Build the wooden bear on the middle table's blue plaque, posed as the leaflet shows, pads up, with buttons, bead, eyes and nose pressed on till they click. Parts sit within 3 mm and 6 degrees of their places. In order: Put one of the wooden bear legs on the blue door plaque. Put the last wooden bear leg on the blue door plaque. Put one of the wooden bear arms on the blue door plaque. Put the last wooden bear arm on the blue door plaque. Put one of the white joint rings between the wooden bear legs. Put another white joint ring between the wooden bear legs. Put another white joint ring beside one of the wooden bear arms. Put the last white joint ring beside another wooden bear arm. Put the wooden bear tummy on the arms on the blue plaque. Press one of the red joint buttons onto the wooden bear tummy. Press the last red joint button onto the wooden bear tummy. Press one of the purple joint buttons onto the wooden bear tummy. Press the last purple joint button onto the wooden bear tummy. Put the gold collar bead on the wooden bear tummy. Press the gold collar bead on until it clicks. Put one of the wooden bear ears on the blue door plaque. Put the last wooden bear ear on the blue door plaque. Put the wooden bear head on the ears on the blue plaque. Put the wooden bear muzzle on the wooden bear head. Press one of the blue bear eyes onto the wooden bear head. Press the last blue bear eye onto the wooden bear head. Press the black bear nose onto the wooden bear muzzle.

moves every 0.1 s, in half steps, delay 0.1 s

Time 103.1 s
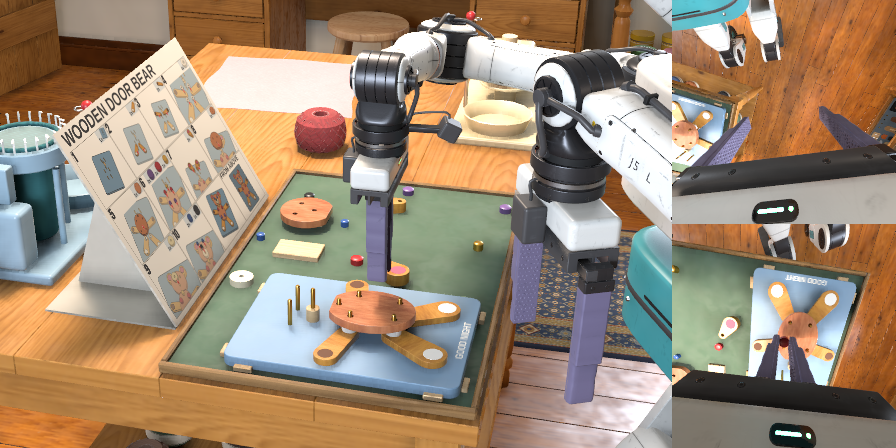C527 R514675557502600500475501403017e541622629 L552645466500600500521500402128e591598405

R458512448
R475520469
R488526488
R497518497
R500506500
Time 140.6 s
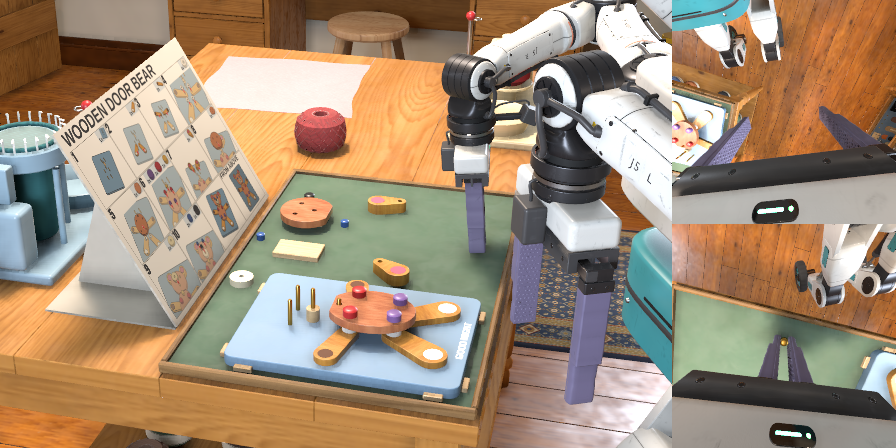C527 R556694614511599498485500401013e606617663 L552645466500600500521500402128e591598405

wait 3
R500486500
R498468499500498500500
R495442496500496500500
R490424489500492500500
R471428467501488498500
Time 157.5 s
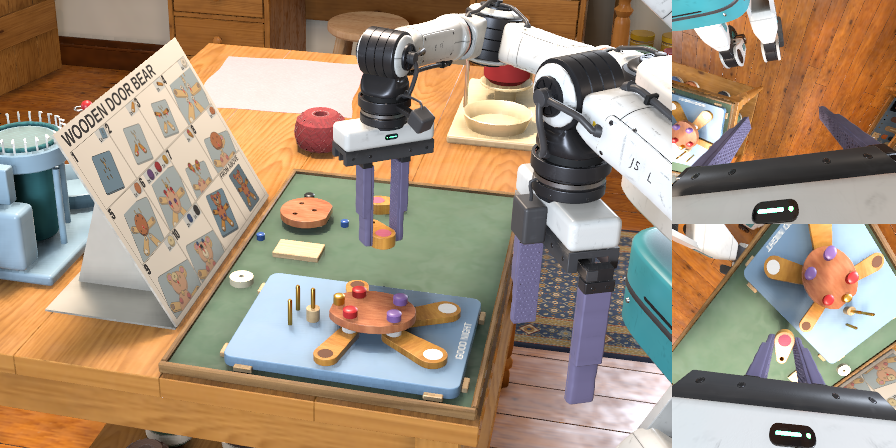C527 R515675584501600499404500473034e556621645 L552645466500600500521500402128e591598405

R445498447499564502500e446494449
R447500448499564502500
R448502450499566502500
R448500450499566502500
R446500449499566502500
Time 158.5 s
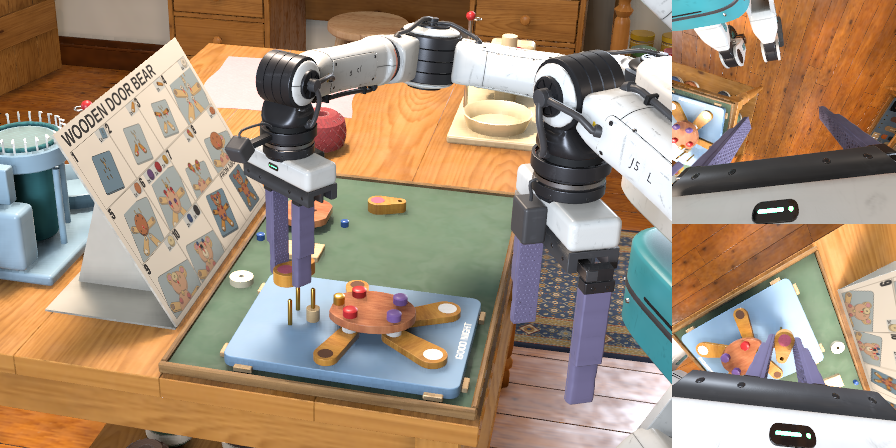C527 R486675556500600500439500579034e534619615 L552645466500600500521500402128e591598405

R472518474501532503500
R488522488499518502500
R496516498499508502500
hold
R500500500
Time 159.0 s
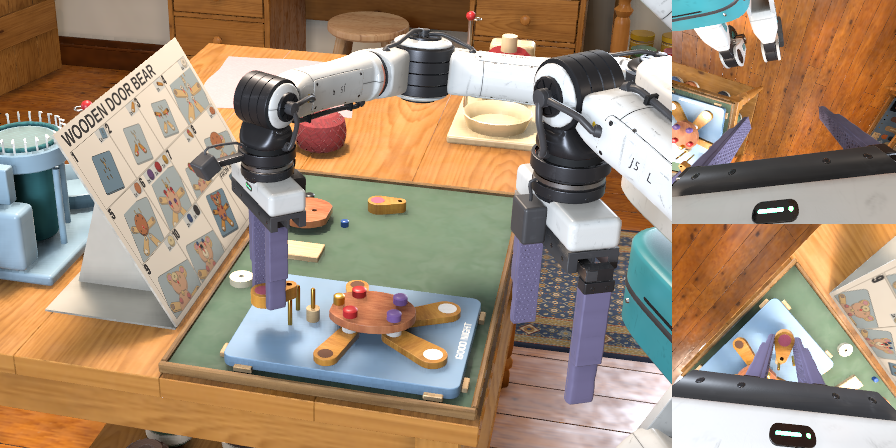C527 R480680551499600500457499590034e531620607 L552645466500600500521500402128e591598405

hold
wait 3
R501502498500498500500
R501506498
R501508498500498500500
R501508498
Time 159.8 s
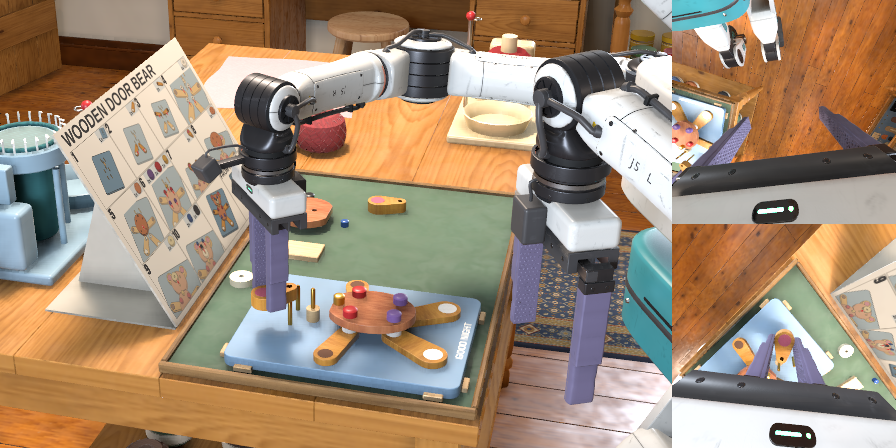C527 R481681551499600500456499590034e530621607 L552645466500600500521500402128e591598405

R500508500
R500508500
hold
R500502500
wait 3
R500510500
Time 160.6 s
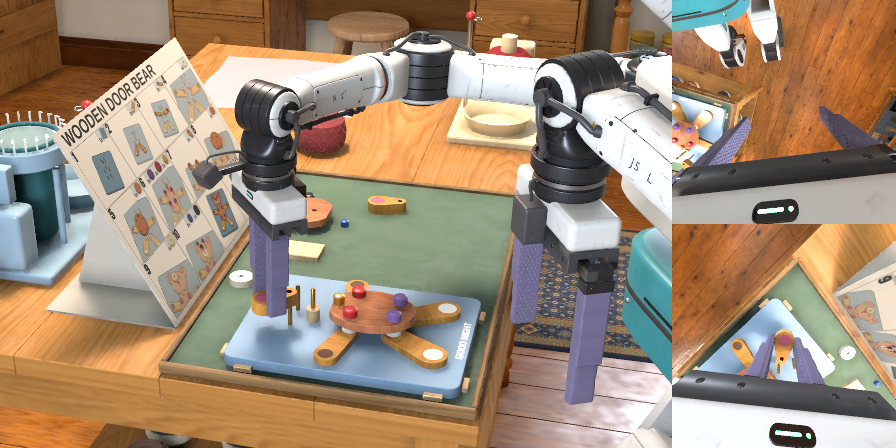C527 R481682551499600500456499590034e531622607 L552645466500600500521500402128e591598405

R500522500
R500532500
R500534500
R500526500
R500516500
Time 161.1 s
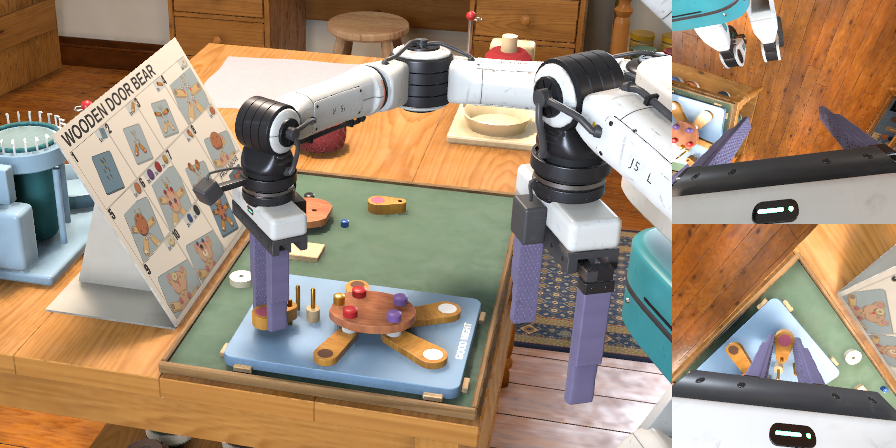C527 R481688551499600500456499590034e531625607 L552645466500600500521500402128e591598405

hold
hold
R500502500500500500510
R500502500500500500507
hold
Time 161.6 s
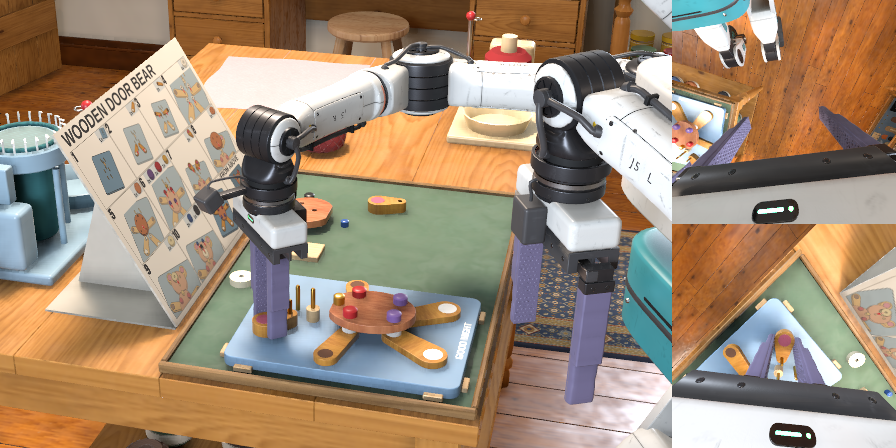C527 R481690551499600500456499590036e531625607 L552645466500600500521500402128e591598405

hold
R500496500
R500486500
R500470500
R500450500
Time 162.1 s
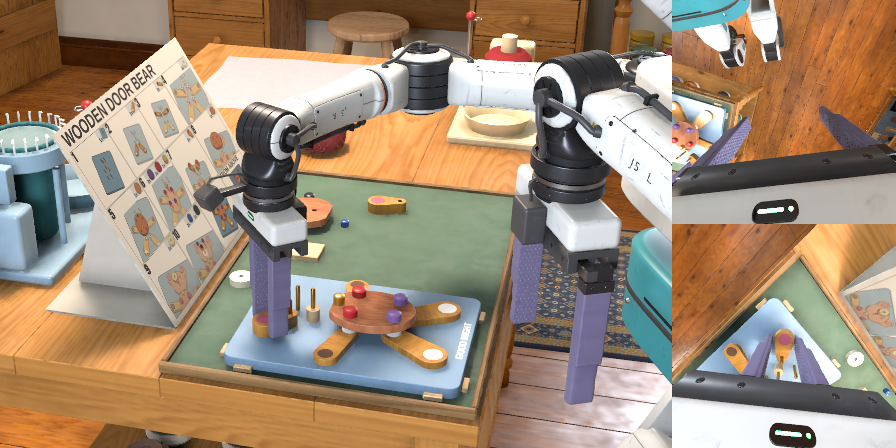C527 R481687551499600500456499590041e531624607 L552645466500600500521500402128e591598405

R502436505500502500500
R511446525500504500500
R520464548500506500506
R528484570501510498500
R536496586499512497500e538494581
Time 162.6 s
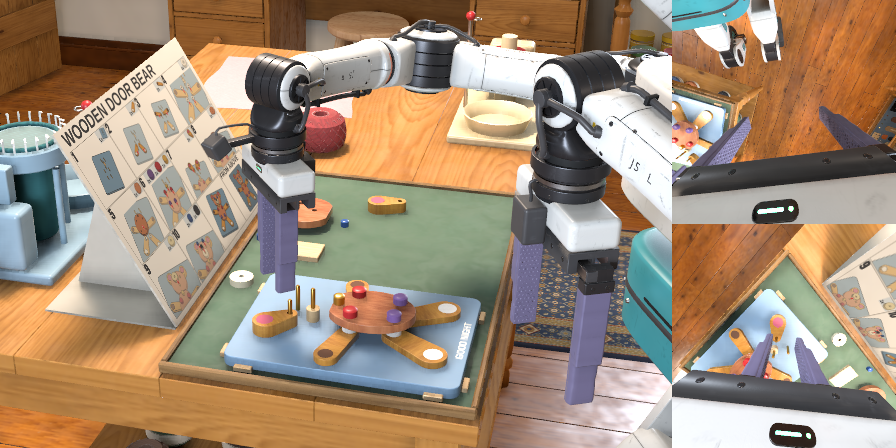C527 R484675558498600500459499591043e533619613 L552645466500600500521500402128e591598405

R541500595499512497500
R540500597500512500500
R541500595500514500500
R541500595501516498500
R540500597501516498500
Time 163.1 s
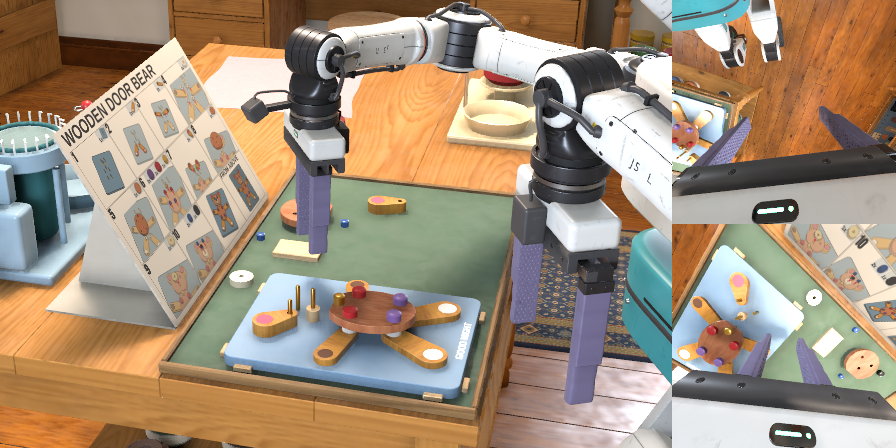C527 R496675587498600500473500596047e550620639 L552645466500600500521500402128e591598405

R542500598501514498500
R542500598501514498500
R542500598501516498500
R540500597501516498500
R540500597501514498500
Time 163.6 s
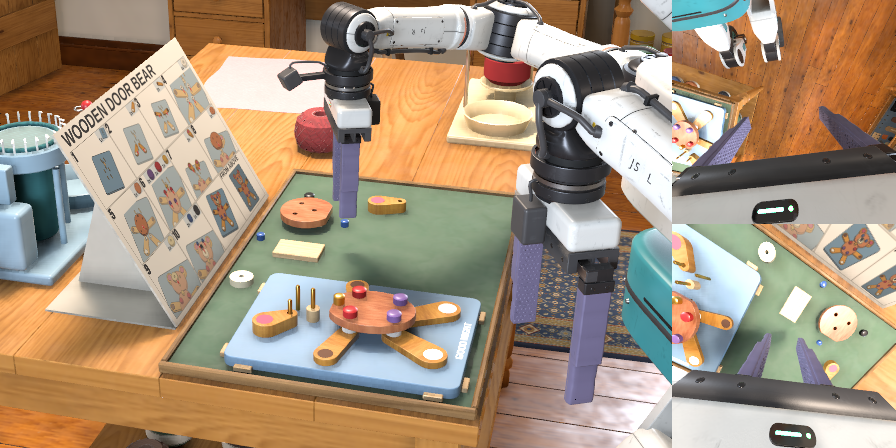C527 R507675614499600500487500599047e570621654 L552645466500600500521500402128e591598405

R540502597501514498500
R540502597500514500500
R541504595502514501500
R537512589503512499500
R528536570501510498500
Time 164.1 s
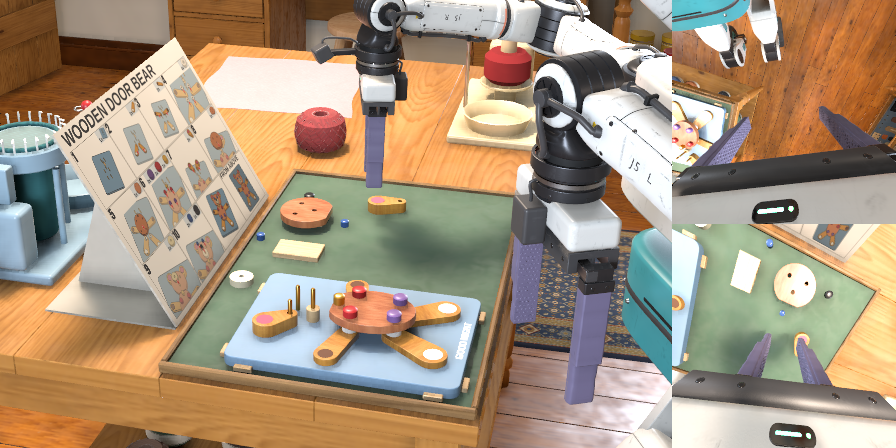C527 R517676638499600500499500600047e587622661 L552645466500600500521500402128e591598405

R520558548500508500500
R510552526500506500500
R503534508500504500500
R500518500
hold
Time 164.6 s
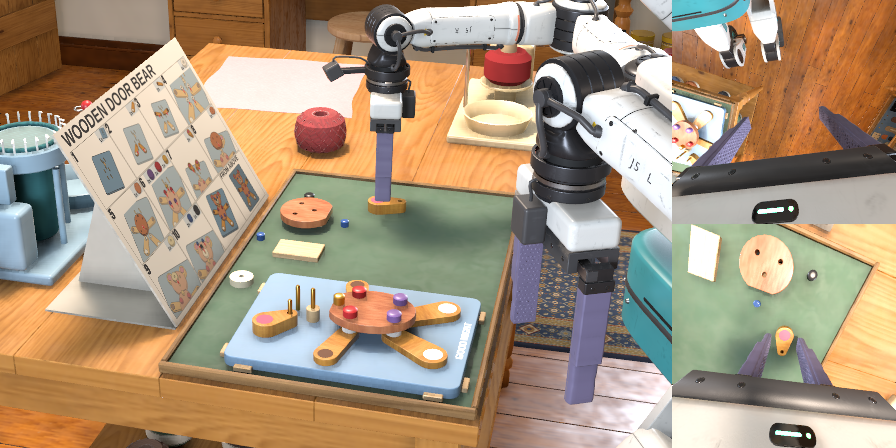C527 R521688647500600500505500600047e595622662 L552645466500600500521500402128e591598405

hold
hold
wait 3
R500508500
R500516500
R500520500
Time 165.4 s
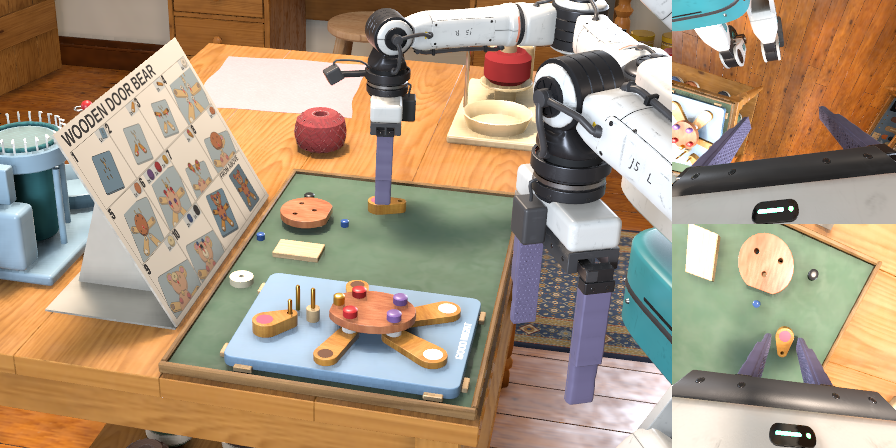C527 R521689647499600500505500600047e595622662 L552645466500600500521500402128e591598405

R500522500
R500522500500502500500
R500516500
R500508500
hold
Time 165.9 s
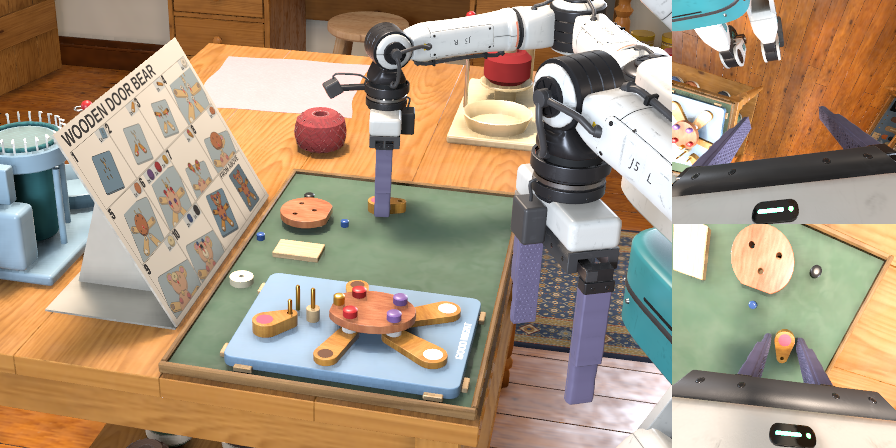C527 R521694647499600500506500600047e595622662 L552645466500600500521500402128e591598405

hold
R500500500500500500460
R500500500500500500460
R500500500500500500460
hold
R500500500500500500461
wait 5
R500488500
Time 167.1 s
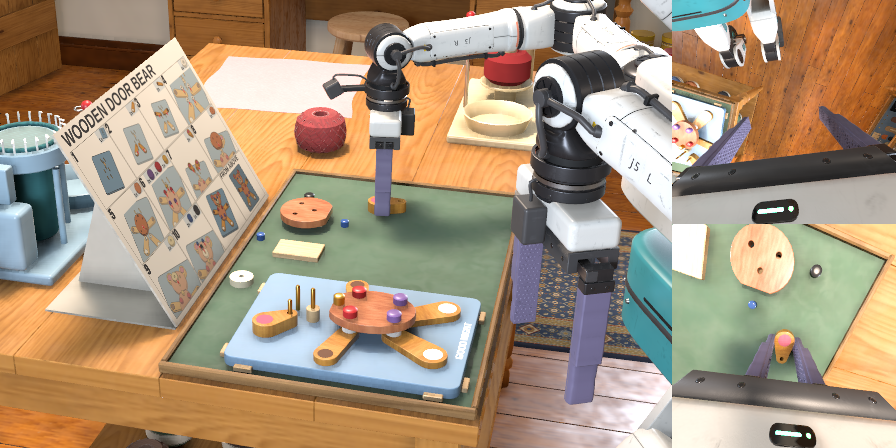C527 R521694647499600500506500600034e595622662 L552645466500600500521500402128e591598405

R500470500
R497444497500504500500
R494426489501512498500
R483428464501518498500
R473444438500522500500
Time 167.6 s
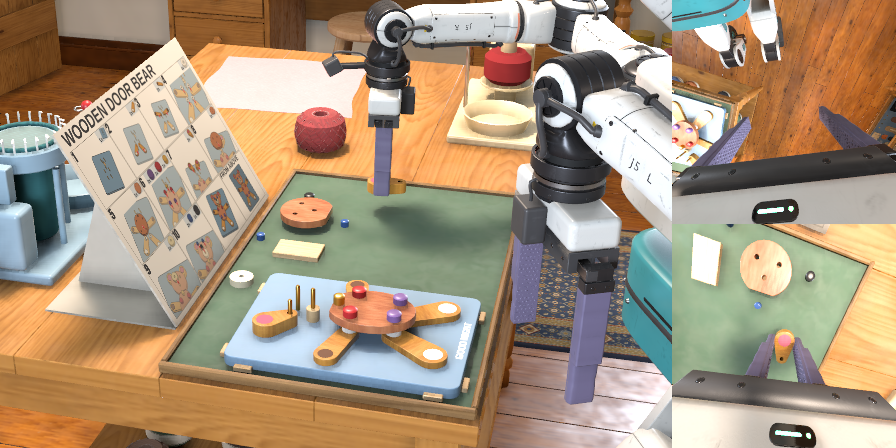C527 R520681645499600500512500599034e592621662 L552645466500600500521500402128e591598405

R464468418500524500500
R460490409500528500500
R457500406500530500500e426496475
R457500406500530500500e424492470 Le503494499
R457500406500530500500e427490463
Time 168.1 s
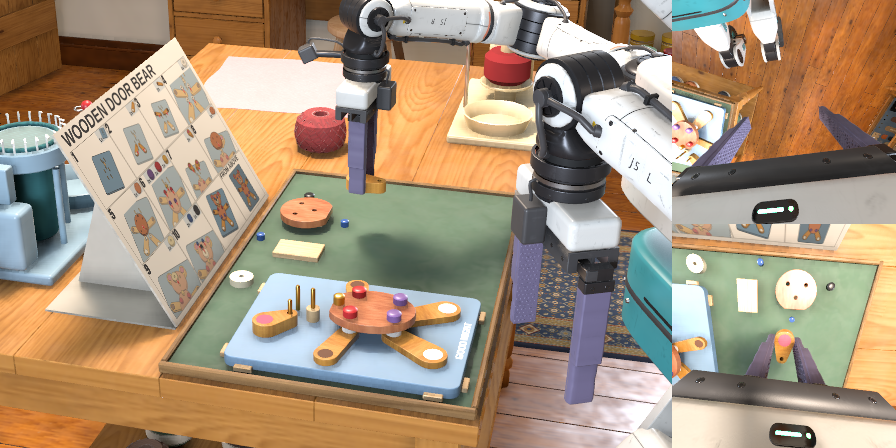C527 R509675622500600501537499593034e572621655 L552645466500600500521500402128e591597405

R456500408499532502500e426498460
R457500406497532501500e426498451
R459502407498532499500
R457498406499530502500
R457500406499528502500
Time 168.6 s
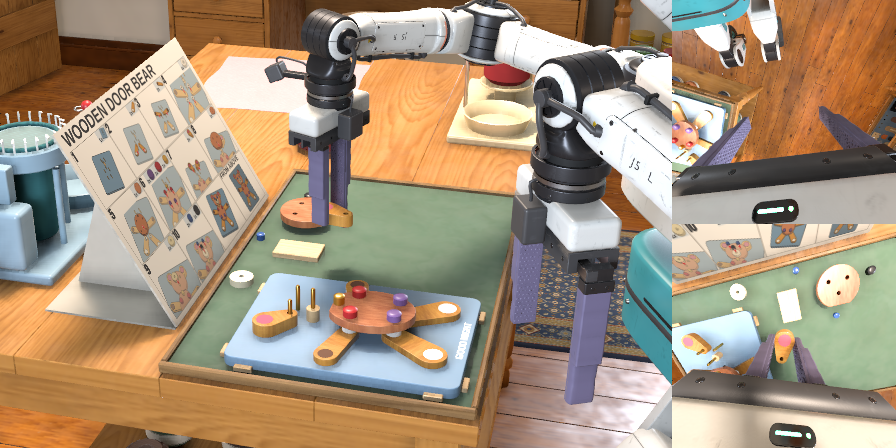C527 R497675596501600501563499578034e552620641 L552645466500600500521500402128e591597405

R459500407499528502500
R459502411499526502500
R464506424499520502500
R473512442500514500500
R484518467500508500500
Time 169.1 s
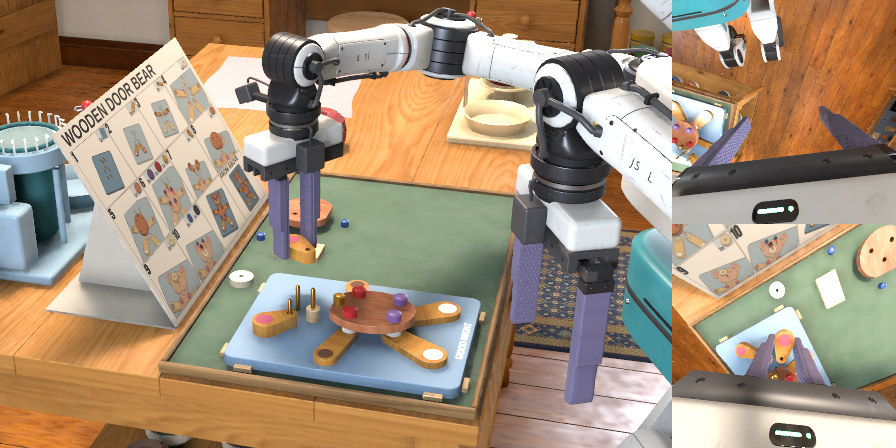C527 R487676572500600501579499561034e538620624 L552645466500600500521500402128e591597405

R493522486499506502500
R498516495
hold
hold
hold
